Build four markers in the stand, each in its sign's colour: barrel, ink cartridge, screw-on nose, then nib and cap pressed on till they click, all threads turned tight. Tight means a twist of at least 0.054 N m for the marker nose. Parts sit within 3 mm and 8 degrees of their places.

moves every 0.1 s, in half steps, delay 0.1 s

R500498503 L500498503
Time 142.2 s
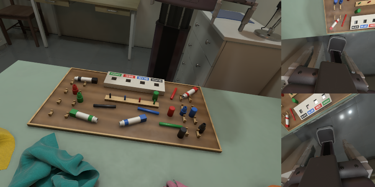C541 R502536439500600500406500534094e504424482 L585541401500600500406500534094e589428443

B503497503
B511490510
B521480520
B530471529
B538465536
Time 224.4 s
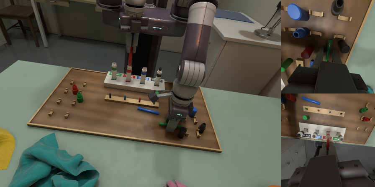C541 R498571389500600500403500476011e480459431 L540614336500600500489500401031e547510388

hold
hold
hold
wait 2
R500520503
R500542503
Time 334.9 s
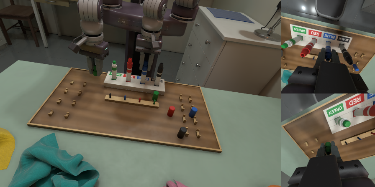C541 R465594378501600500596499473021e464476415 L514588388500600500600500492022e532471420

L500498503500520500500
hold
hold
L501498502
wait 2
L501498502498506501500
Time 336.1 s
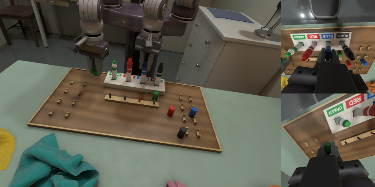C541 R465594378501600500596499473021e464476415 L514588388500600500596500471022e532471420

hold
L501498502500504500500
hold
hold
L501498502500502500514
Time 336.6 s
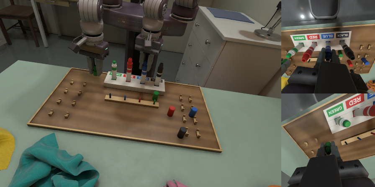C541 R465594378501600500596499473021e464476415 L514588388500600500595500469022e532471420

hold
hold
L500500503
L500496503
L501474502
L501454502
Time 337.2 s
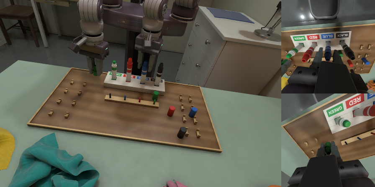C541 R465594378501600500596499473021e464476415 L514588388500600500595500468036e532471420

L499450496500496500500
L498462484500486500500
L495498461500456500500
L493536442500426500491
L490558429500406500500
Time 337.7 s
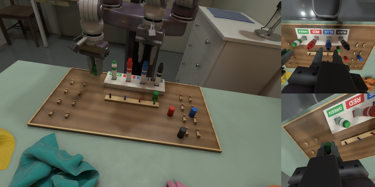C541 R465593378500600499596499473021e464476415 L513580384500600500599500483036e534468422

L489566427500396500500
L491564436499400498500
L492558445497412500500
L495542461497436500500
L497524477498460501500
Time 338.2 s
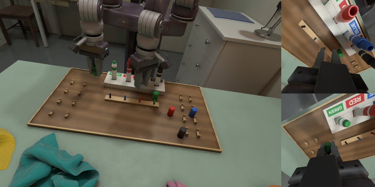C541 R465594378500600500596499473021e464476415 L511597365500600501575499566027e530485406

L499510488498482501500
hold
hold
hold
hold
L501518502498498501500
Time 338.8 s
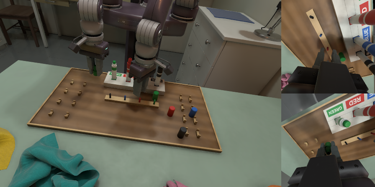C541 R465594378501600500596499473021e464476415 L510600362500600501562500579027e529489403

L498538501
L498538501499498498500
L501528502
L501514502
hold
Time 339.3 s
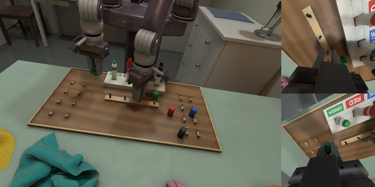C541 R465594378501600500596499473021e464476415 L510608362501600500561500579027e528494401

hold
L501498502500500500473
hold
hold
hold
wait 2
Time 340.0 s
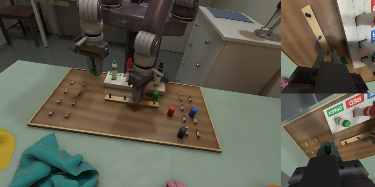C541 R465594378501600500596499473021e464476415 L510609362501600500561500579015e528495401

hold
hold
hold
hold
R490480516501504502500 L501478502
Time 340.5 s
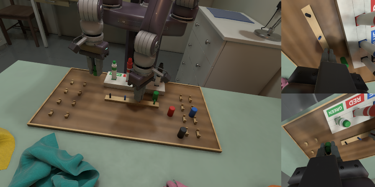C541 R465594378501600500596499473021e464476415 L510608362501600500561500579006e528495401

R478464527501506502500 L501454504498498501500
R478462527500506500500 L496428514498480501500
R484472522501506502500 L489410524500458500500
R491484512 L480406539503440500500
L472412555503426500500
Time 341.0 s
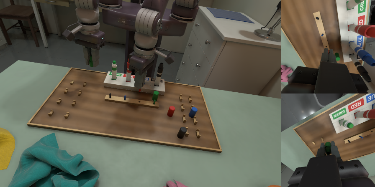C541 R460586383500600500595500468021e462470421 L508592365500600499542501591006e529484407

L465420566503420500500
L464428571503422500500
L469440565503432500500
L474454554503446500500
L481468538503462500500
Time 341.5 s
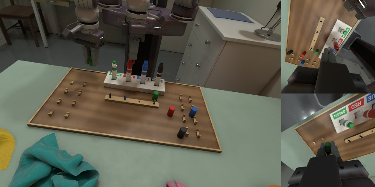C541 R460586383499600500595501468021e462470421 L499572382500600499475501597006e529468423

L489480521503476500500
L496490511500488500500
hold
L500498503500500500500
hold
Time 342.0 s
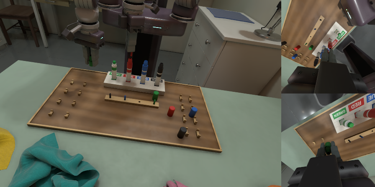C541 R460586383499600500595501468021e462470421 L497569386500600500461500592006e529465427

L501500502
hold
hold
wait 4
L499510511
L495522519
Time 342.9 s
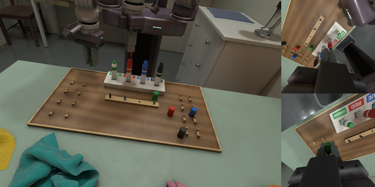C541 R460586383499600500595501468021e462470421 L497569386500600500461500592006e529465427

L497526515
L501522507
L502514503
L501504502
hold
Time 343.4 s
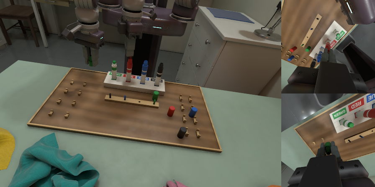C541 R460586383499600500595501468021e462470421 L496575388500600500461500592006e527467426

hold
hold
L501512502
L501526502
L500528500
L500524500
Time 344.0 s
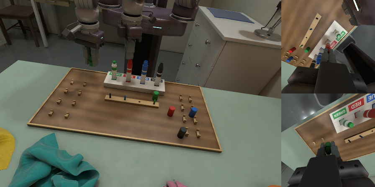C541 R460586383499600500595501468021e462470421 L496579388500600500461500592006e526469425

L502518503
hold
L502506503
L502498503
R501498502 L504490502
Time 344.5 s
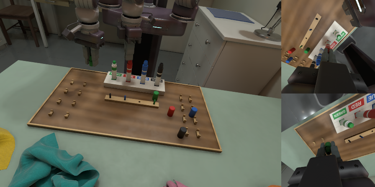C541 R460586383499600500595501468021e462470421 L496579388500600500461500592006e525470424

L502482503
L502484503
L501492502
hold
hold
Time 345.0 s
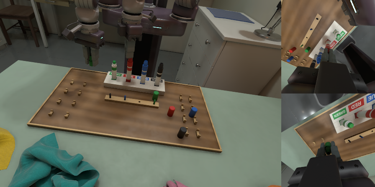C541 R460586383499600500595501468021e462470421 L496577388500600500461500592006e526468425

hold
hold
L501508502
L501516502
hold
L501502502500500500514
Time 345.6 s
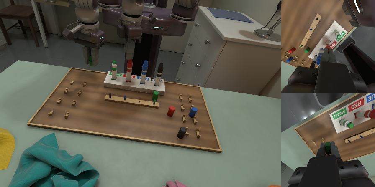C541 R460586383499600500595501468021e462470421 L496579388500600500461500592006e526469425

hold
hold
hold
L501496502
L501478502
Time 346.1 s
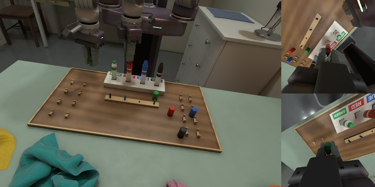C541 R460586383499600500595501468021e462470421 L496579388500600500461500592020e526470424

L502460496
L500460474500496500500
L497476451500492500507
L498514433500488500500
L498552426500486500500
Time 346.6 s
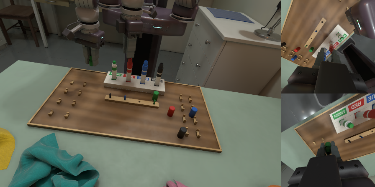C541 R460586383499600500595501468021e462470421 L496572380500600500457500590027e527468424

L497578428498484501500
L499590440498484501500
L500586454498486501500
L500574464497486500500
L499552476497490500500
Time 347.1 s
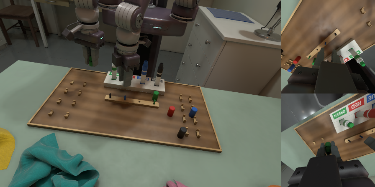C541 R460586383499600500595501468021e462470421 L495594364500600501445499583027e522486407

L499532486
L501514494498498501500
hold
hold
L501498502498500501500
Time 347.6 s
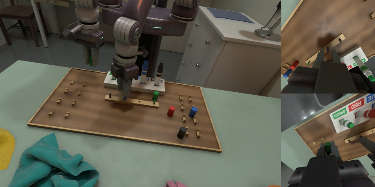C541 R460586383499600500595501468021e462470421 L495600361500600501442500581027e521494403

hold
hold
L502518503
L504536505
L502538503
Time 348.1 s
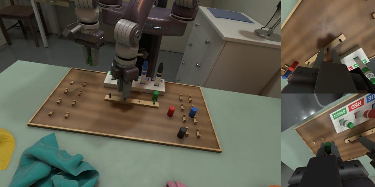C541 R460586383499600500595501468021e462470421 L495603361500600500442500581027e521495403

L501528502
L501514502
hold
hold
L501498502498500501473
